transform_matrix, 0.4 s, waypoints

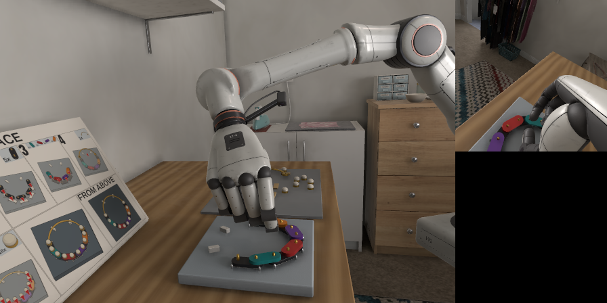R 651 97 71, -23 8 -97, 23 97 2, 7, tips 25 46 155, 25 87 157, 9 62 102, -14 58 88, -31 56 82. Base. Camera 812 626 334, -17 -96 -22, -98 18 -6
matrix: -0.947 0.225 -0.229 0.651 0.213 0.974 0.076 0.097 0.240 0.023 -0.970 0.071; gripper: 0.007; thumb: 0.025 0.046 0.155; index: 0.025 0.087 0.157; middle: 0.009 0.062 0.102; ring: -0.014 0.058 0.088; little: -0.031 0.056 0.082
base: 0.000 0.000 0.000

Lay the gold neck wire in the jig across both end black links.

matrix: -0.682 0.717 -0.143 0.628 0.694 0.697 0.182 0.004 0.231 0.025 -0.973 0.072; gripper: 0.006; thumb: 0.024 0.047 0.155; index: 0.025 0.086 0.157; middle: 0.008 0.062 0.105; ring: -0.014 0.058 0.092; little: -0.030 0.056 0.085
